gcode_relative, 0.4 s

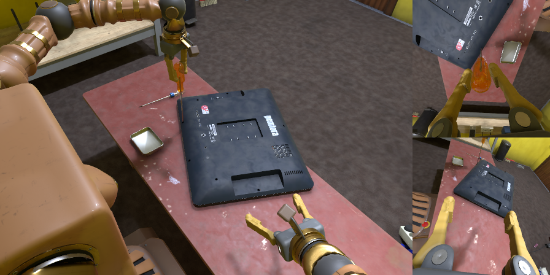R 434 -180 220, 27 84 -47, 96 -25 9, 100. L 523 337 245, 0 0 -100, -94 -34 0, 31. Camera 111 -383 846, 39 55 -74, 81 -59 -1

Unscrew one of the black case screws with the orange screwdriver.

T2 G91 G1 X0.0 Y0.4 Z0.1 A0.1 B0.0 C47.7 S21.9
